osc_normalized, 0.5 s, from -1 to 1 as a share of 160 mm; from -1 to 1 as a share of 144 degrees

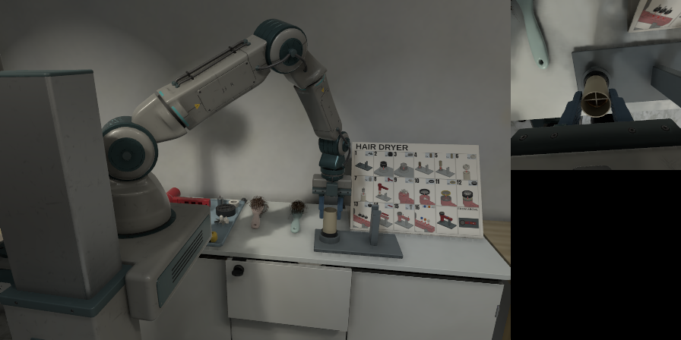R 443 -408 95, 1 0 -100, 2 -100 0, 40. Base. Camera -568 -400 557, 93 20 -31, 21 -98 -2

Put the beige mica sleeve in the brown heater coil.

[0.000, 0.004, -0.003, 0.000, 0.000, 0.000, 0.05, 0.000, 0.000, 0.000]
